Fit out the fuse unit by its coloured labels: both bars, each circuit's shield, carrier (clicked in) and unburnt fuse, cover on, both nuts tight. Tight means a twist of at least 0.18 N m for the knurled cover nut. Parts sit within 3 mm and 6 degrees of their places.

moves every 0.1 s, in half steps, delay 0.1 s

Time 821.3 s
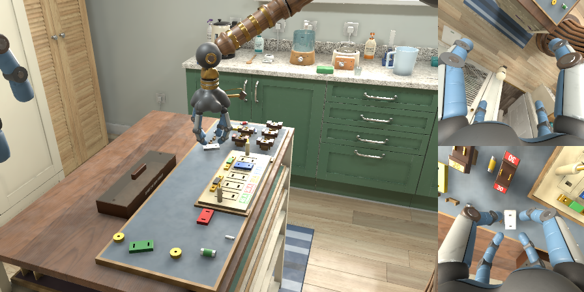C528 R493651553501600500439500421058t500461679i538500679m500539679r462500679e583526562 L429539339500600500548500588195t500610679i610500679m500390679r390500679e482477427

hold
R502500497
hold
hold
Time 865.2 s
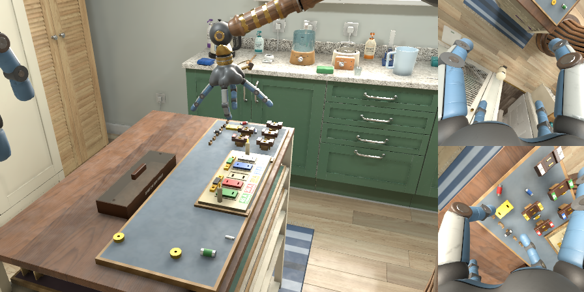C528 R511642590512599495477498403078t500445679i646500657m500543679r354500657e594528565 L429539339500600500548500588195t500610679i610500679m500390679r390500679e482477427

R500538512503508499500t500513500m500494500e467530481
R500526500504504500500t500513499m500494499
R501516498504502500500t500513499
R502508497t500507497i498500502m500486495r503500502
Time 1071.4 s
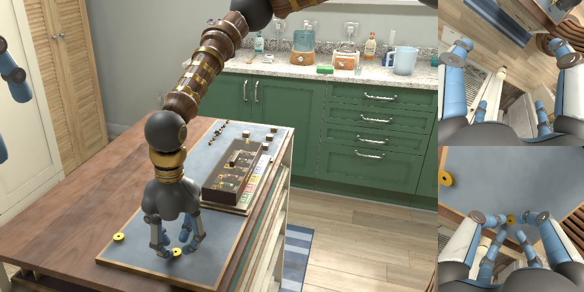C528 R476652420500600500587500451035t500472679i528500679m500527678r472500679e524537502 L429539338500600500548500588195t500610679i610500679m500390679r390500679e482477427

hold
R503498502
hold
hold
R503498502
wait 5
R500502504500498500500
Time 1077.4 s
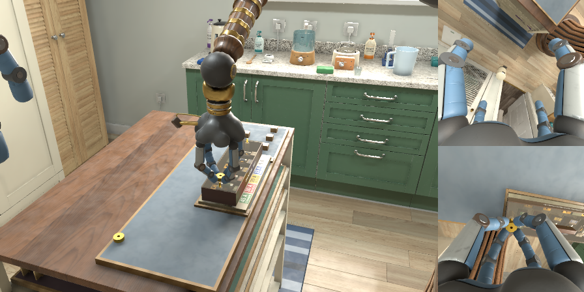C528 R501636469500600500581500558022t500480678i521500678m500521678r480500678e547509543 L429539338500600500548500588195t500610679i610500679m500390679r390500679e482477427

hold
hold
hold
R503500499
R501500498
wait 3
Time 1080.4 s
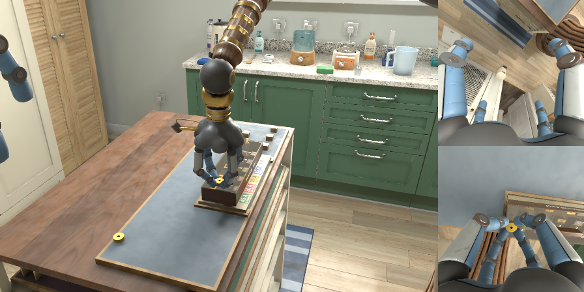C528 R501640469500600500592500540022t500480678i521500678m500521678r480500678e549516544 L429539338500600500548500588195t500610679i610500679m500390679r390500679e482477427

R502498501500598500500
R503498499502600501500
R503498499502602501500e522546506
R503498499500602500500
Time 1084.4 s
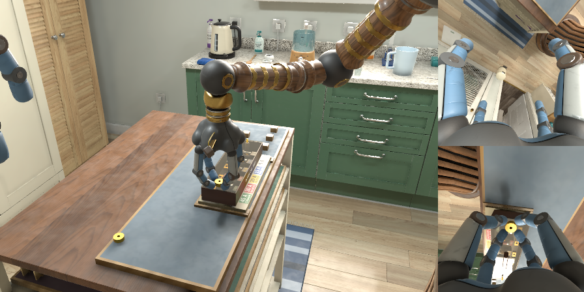C528 R500641469500600501436500577031t500475678i525500678m499525678r475500679e585581529 L429539338500600500548500588195t500610679i610500679m500390679r390500679e482478427

R503498499498392499500t500499501i501500501
R501498498498392499500i501500501e461430540
R503498499498392499500m500501500
R502498501500392500500
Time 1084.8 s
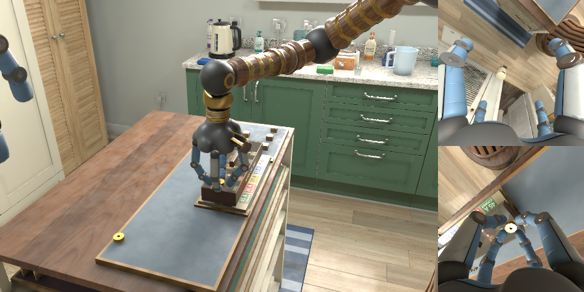C528 R500641469500600500400500506033t500474679i527500679m500526678r474500679e577567539 L429539339500600500548500588195t500610679i610500679m500390679r390500679e482477427

R503498499497394501500e463434525
R502498501498396499500
R502498501500398500500
R501498498500398500500
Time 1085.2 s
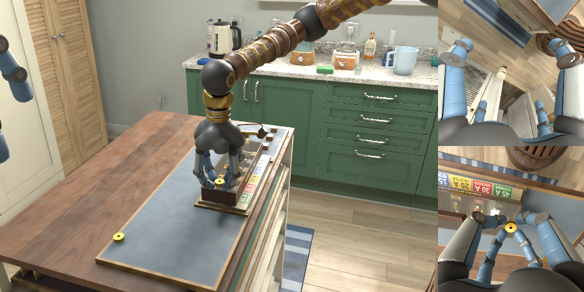C528 R501641469500600501434501425034t500474679i527500679m500527678r474500679e568549545 L429539339500600500548500588195t500610679i610500679m500390679r390500679e482478427

R503498499498398499500e466440508
R503496499498396499500
R502496501500396500500
R503498499500398500500
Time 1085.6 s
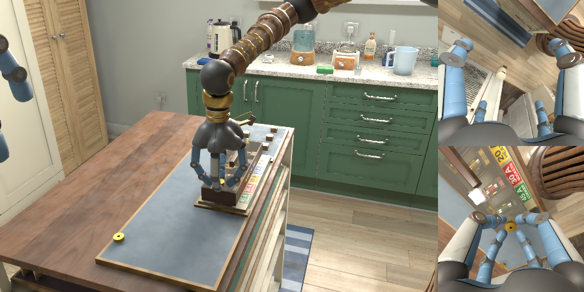C528 R500641469500600500496500400034t500474679i527500679m500527678r474500679e562540547 L429539339500600500548500588195t500610679i610500679m500390679r390500679e482477427

R500498500500398500500e468450496
R503498499500398500500
R503498499500398500500e470452492
R503498499498400499500
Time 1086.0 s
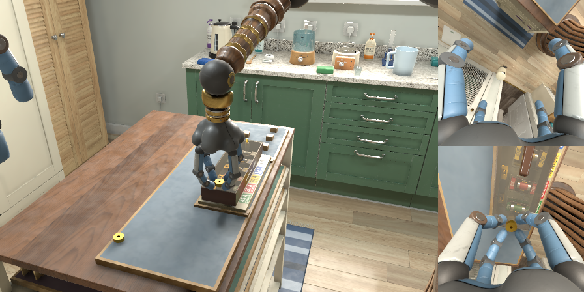C528 R500641469500600501567500426034t500474679i527500679m500527678r474500679e556529546 L429539338500600500548500588195t500610679i610500679m500390679r390500679e482477427

R503498499498400499500e474456490
R503498499500402500500
R502498501499406502500
R503500499500440500500
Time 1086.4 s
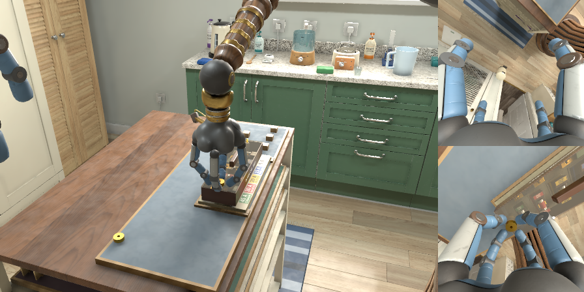C528 R500641469500600500600500492034t500474679i527500679m500527678r474500679e550519544 L429539338500600500548500588195t500610679i610500679m500390679r390500679e482477427

R503498499500478500500
hold
hold
hold
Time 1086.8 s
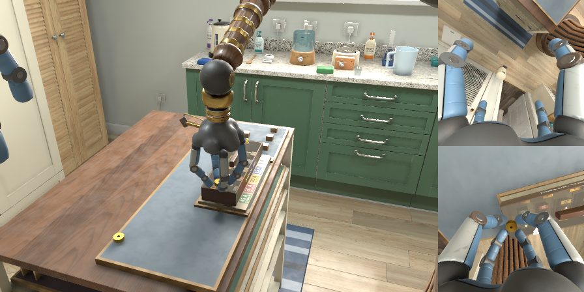C528 R500641469500600500598500520034t500474679i527500679m500527678r474500679e548516543 L429539338500600500548500588195t500610679i610500679m500390679r390500679e482477427

hold
hold
R502498501500502500500t500505500i495500500m500496500r505500500
R502498501500506500500
R502500501500518500500t500505500i494500500e500504500
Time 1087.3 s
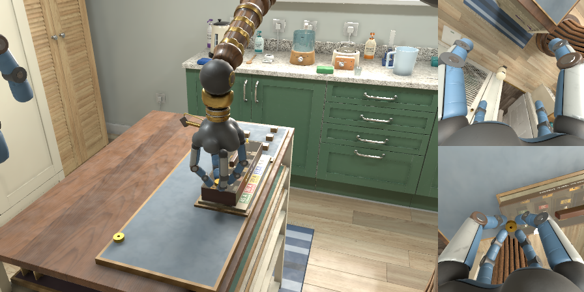C528 R500641469500600500598500518030t500476679i525500679m500525679r476500679e549516544 L429539338500600500548500588195t500610679i610500679m500390679r390500679e482477427

R503500499500534500500t500505500i494500500m500496500r505500500
R503498499500558500500t500505500i494500500m500496501r505500500
R503498499500582500500t500501500i499500500m500496501r501500500
R503500499500594500500t500503499i496500498m500498499r503499499e521542507
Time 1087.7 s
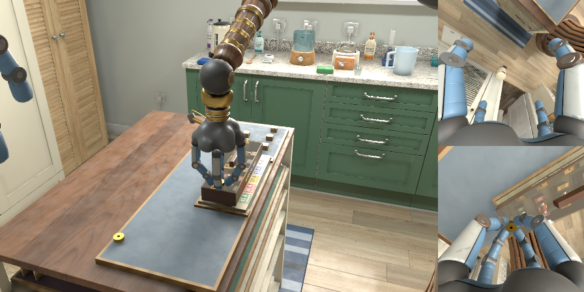C528 R500641469500600500599500484022t500480680i521500681m500522680r479501680e550519545 L429539338500600500548500588195t500610679i610500679m500390679r390500679e482478427

R503500499502598501500t500506497i491500495m500494496r507499496
R503500499502600501500t500509495i486501493m500490494r512499494
R503500499500602500500t500510494i485501492m500488493r513499492e526550503
R503500499500602500500t500509495r513499493
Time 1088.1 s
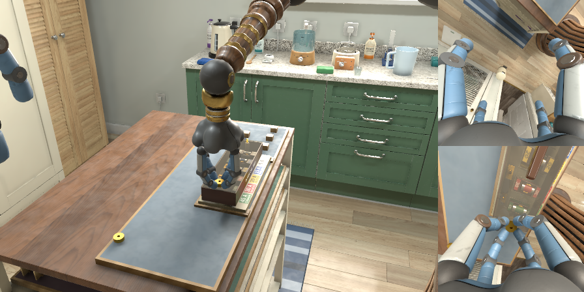C528 R500641469500600500562500421020t500481679i520500680m500521679r480500679e556528546 L429539339500600500548500588195t500610679i610500679m500390679r390500679e482478427

R504498498500604500500i486500493
R504498498502604501500r512499494e527552497
R501498498502604501500
R501498498500604500500
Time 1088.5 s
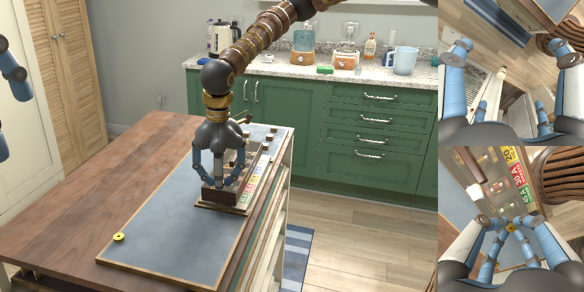C528 R501641469500600500488500401020t500481679i520500679m500521678r480500679e562539547 L429539339500600500548500588195t500610679i610500679m500390679r390500679e482477427

R501498498500604500500e530556492
R501498498502602501500
R501498498502602501500
R501498498499604502500e532560479
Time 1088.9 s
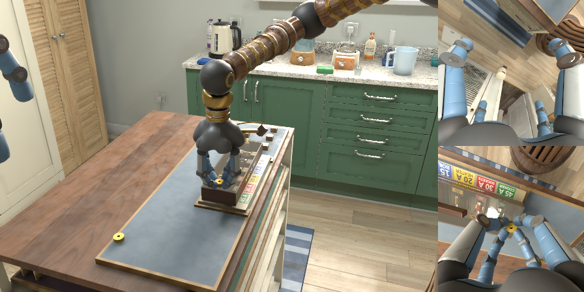C528 R501641469501600500422501438020t500481679i520500679m500520678r480500679e569552545 L429539339500600500548500588195t500610679i610500679m500390679r390500679e482477427

R501500498499606502500
R501500498502608501500
R501498498502610501500e530564464
R500498500502610501500
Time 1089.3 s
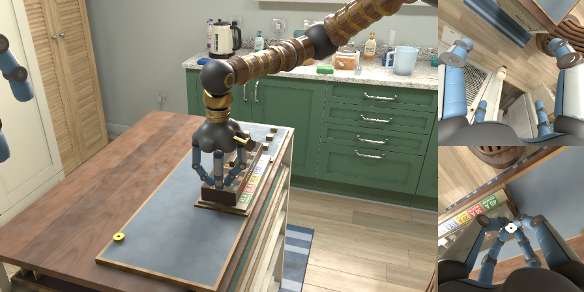C528 R501641469500600500401500514020t500481679i519500679m500520678r480500679e577566539 L429539339500600500548500588195t500610679i610500679m500390679r390500679e482477427

R502498501500608500500e530564455
R503500499500608500500
R503500499502608501500e527562444
R503498499502608501500
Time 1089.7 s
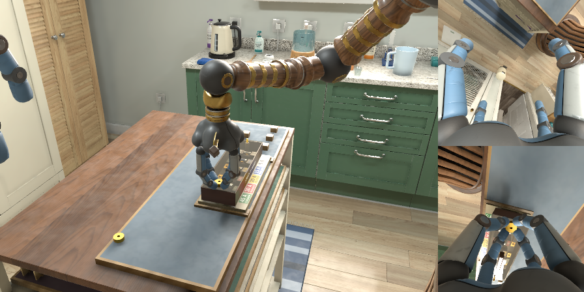C528 R500641469500600499452501588020t500481679i520500680m500520678r480500679e587584526 L429539338500600500548500588195t500610679i610500679m500390679r390500679e482478427

R503500499502608501500e523556435
R503500499503592499500
R504498500503550499500
R504498500502514501500
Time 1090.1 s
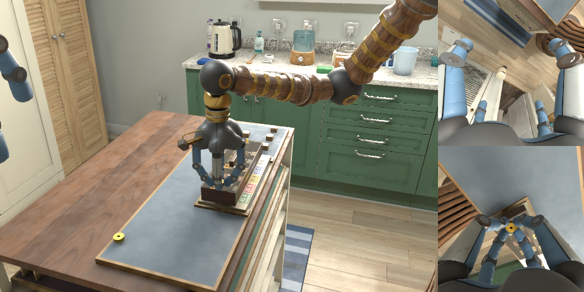C528 R500641469501600499511500599020t500481679i520500680m500520678r480500679e591593516 L429539338500600500548500588195t500610679i610500679m500390679r390500679e482478427

hold
hold
R503498499500496500500t500505498i491501496m499494497r507499497e488486516
R503498499500492500500t500501499i498500499m500499499r501500499e484476528
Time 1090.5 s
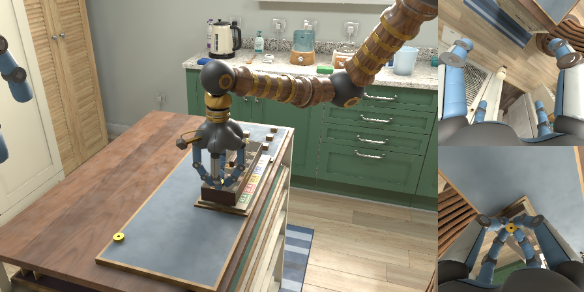C528 R500641469500600500513500599020t500481679i520500680m500521678r480500679e591593516 L429539338500600500548500588195t500610679i610500679m500390679r390500679e482478427

R503498499500480500500t500499500i501500500m500501500r499500500e480466539
R503500502500464500500t500498500i501500500m500501500r499500500
R503500502500440500500t500498500i502499500m500502500r498500500e476458546
R503498499500418500500t500498500i503499500m500503500r497500500
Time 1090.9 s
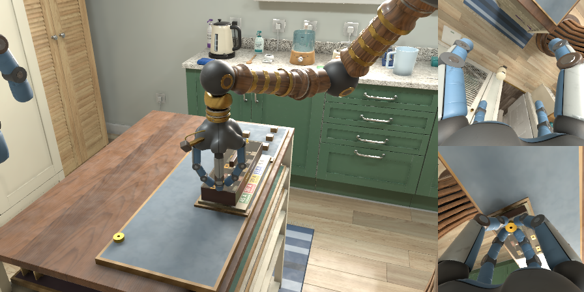C528 R500641469500600500486500599025t500478680i522500680m500522678r478500679e588586524 L429539338500600500548500588195t500610679i610500679m500390679r390500679e482478427

R503498499500402500500t500494499i507499499m500506500r494500499e464438555
R503498499498392499500t500494499m500504500r495500500
R502498501498390499500t500496499i503500499m500502500r497500500
R503498499498392499500t500499500e462432543
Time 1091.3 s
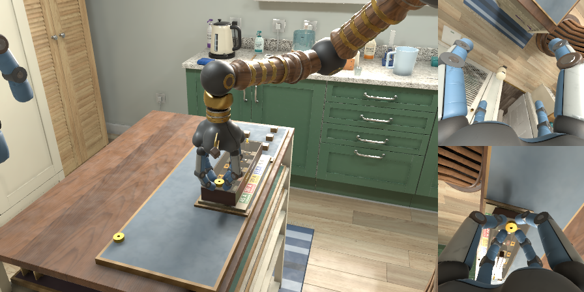C528 R500641469500600501427500568035t500472679i527499679m500527678r473500679e582576533 L429539339500600500548500588195t500610679i610500679m500390679r390500679e482478427

R503498499498402499500t500501500i499501500
R500496500498412499500e477460519
R501496498500412500500m500500501
R503498499500404500500
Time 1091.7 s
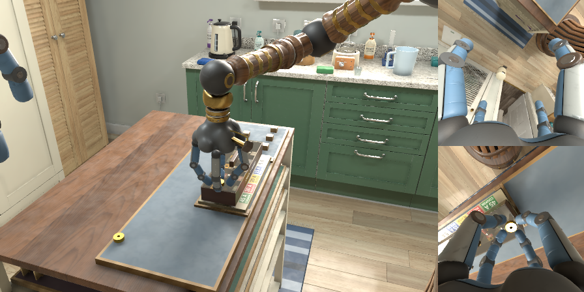C528 R500641469500600500400500502034t500473679i527500679m500527678r473500679e576564540 L429539339500600500548500588195t500610679i610500679m500390679r390500679e482477427

R503498499500398500500e465438521
R503498499498396499500
R503498499498396499500
R502498501500396500500e464440512
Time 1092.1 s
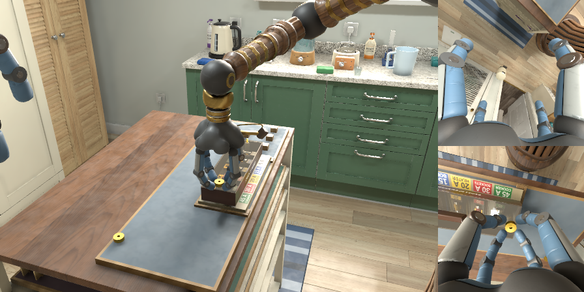C528 R501641469500600500427500432034t500473679i527500679m500527679r473500679e569552545 L429539339500600500548500588195t500610679i610500679m500390679r390500679e482477427

R502498501500396500500
R501498498500396500500
R501498498500398500500e466446499
R503498499498398499500
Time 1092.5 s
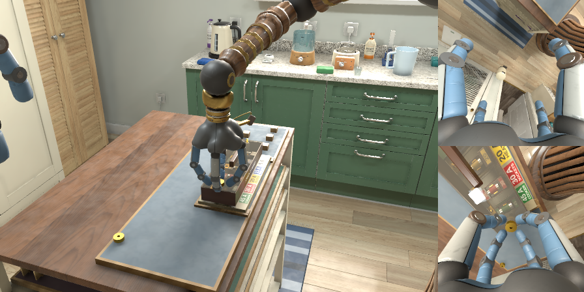C528 R500641469500600500507500400034t500473679i527500679m500527679r473500679e560536547 L429539339500600500548500588195t500610679i610500679m500390679r390500679e482478427

R502496501498400499500
R503498499500400500500e469450494
R503498499500400500500
R501498498500402500500
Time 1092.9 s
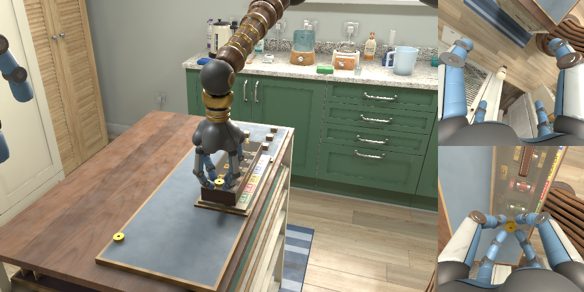C528 R500641469500600500567500426034t500473679i527500679m500527679r473500679e556528546 L429539339500600500548500588195t500610679i610500679m500390679r390500679e482478427

R503498499500402500500e474456490
R504498500500400500500
R502496501500400500500
R503498499498414499500
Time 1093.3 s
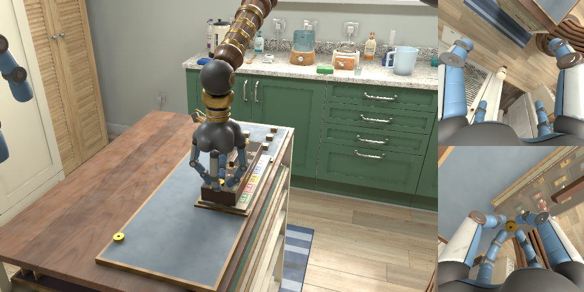C528 R501641469500600501600500492034t500473679i527500679m500527679r473500679e550518544 L429539338500600500548500588195t500610679i610500679m500390679r390500679e482477427

R503498499498452499500
hold
R503498499500498500500
hold
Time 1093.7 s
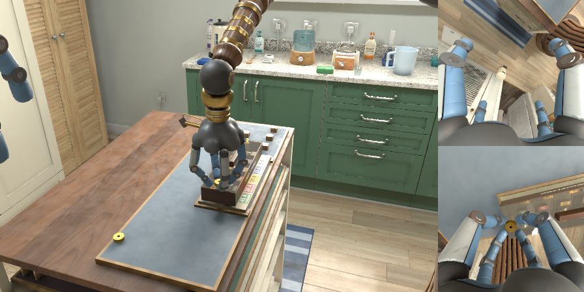C528 R501641469501600500597499523034t500473679i527500679m500527679r473500679e548514543 L429539338500600500548500588195t500610679i610500679m500390679r390500679e482477427

hold
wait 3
R500500500499502502500t500504500i495500500m500494500r505500500
R500500500499506502500e498498499
R503498499500518500500t500505500i494500500m500494499r505500500
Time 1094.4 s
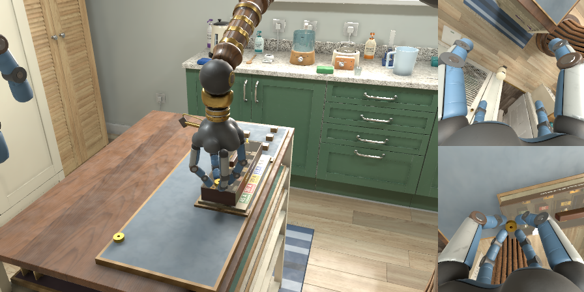C528 R500641469500600500598500521028t500476679i524500679m500523680r476500679e547514543 L429539338500600500548500588195t500610679i610500679m500390679r390500679e482477427

R503498499500534500500t500505500i494500500m500493499r505500500
R503500499500560500500i494500500m500499499r505500500
R503500499500582500500t500505500i499500499r505500500
R503500499502594501500t500502499i495500497m499495498r503500498e518542505
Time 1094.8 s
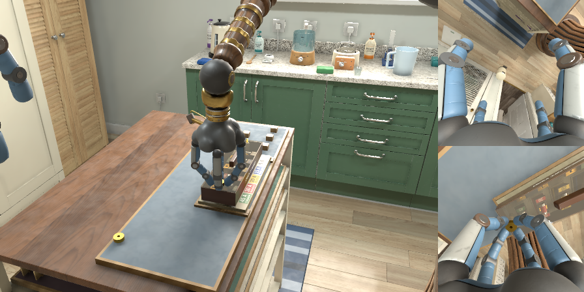C528 R500641469500600499598500478023t500480679i521500680m501522679r480501680e551519545 L429539338500600500548500588195t500610679i610500679m500390679r390500679e482477427

R503500499502598501500t500504497i491501494m499490495r507499495
R503500499500600500500t500507495i486501493m499486493r511499493e522544506
R503500499500600500500i486502493r512499494
R503498499500598500500m500488494
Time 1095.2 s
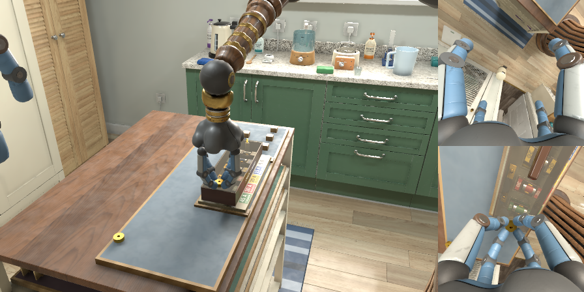C528 R500641469500600500564500423020t500480678i520499679m500520678r480500678e554526546 L429539338500600500548500588195t500610679i610500679m500390679r390500679e482477427

R503498499500598500500e524546502
R501498498500600500500
R501498498500602500500
R503498499500604500500
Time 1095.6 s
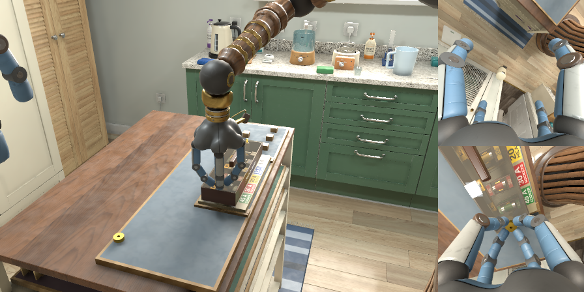C528 R500641469500600500495500400020t500480678i520499679m500520678r481500679e560536547 L429539339500600500548500588195t500610679i610500679m500390679r390500679e482477427

R503498499502604501500e527554492
R503498499502604501500
R503498499500604500500e528556486
R501498498500606500500
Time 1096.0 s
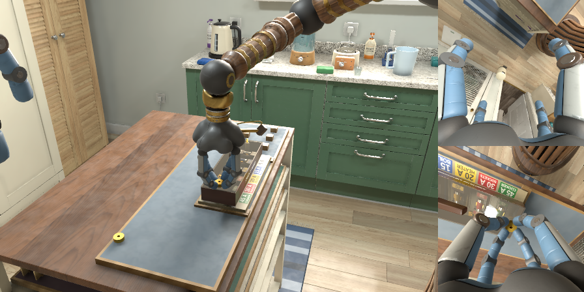C528 R500641469500600500425500434020t500480678i520499679m500520678r480500679e568549546 L429539338500600500548500588195t500610679i610500679m500390679r390500679e482478427

R501498498500606500500
R503498499500604500500e528560475
R503498499502606501500
R501498498502608501500
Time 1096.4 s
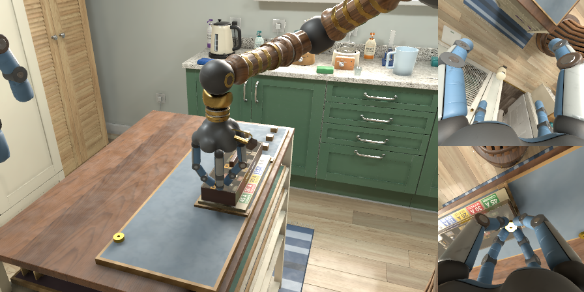C528 R500641469500600500400500507020t500480678i520499679m500520678r481500679e575562541 L429539339500600500548500588195t500610679i610500679m500390679r390500679e482478427

R501498498500608500500e530564459
R501498498500610500500
R501498498502610501500e529562450
R501498498502610501500t500508496i487503494m501489495r512499493
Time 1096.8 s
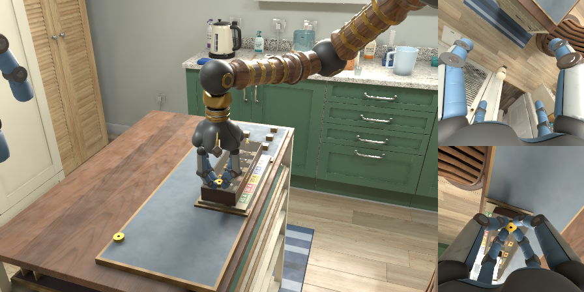C528 R500641469501600499438501578020t500480678i520499679m500520678r480500679e583577533 L429539339500600500548500588195t500610679i610500679m500390679r390500679e482478427

R501500498502610501500e527560440
R501500498502602501500
R503498499502562501500
R503498499502522501500
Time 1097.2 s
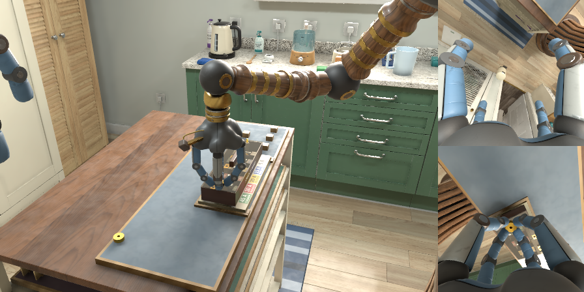C528 R500641469500600500512500599020t500480678i520500679m500520679r480500678e590592518 L429539338500600500548500588195t500610679i610500679m500390679r390500679e482478427

Rt500506497i489502494m501490495r510499495
R503498499500498500500t500505498i491502496m501492497r508499496
hold
Rt500504498i493502497m501494497r506499497e493492508
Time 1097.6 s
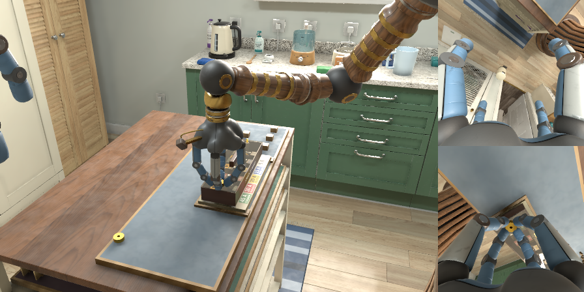C528 R500641469500600500513500599021t500480679i520500679m500520679r480500679e590592517 L429539338500600500548500588195t500610679i610500679m500390679r390500679e482478427

R501500498500498500500t500502499i497501499m500498499r502500499e490486513
R501500498500494500500t500500499i500500499m500500499r499500500e488480521
R503500499500482500500t500499500i501500500m500501500r499500500e482470536
R502500501500466500500t500498500i502500500m501501500r499500500
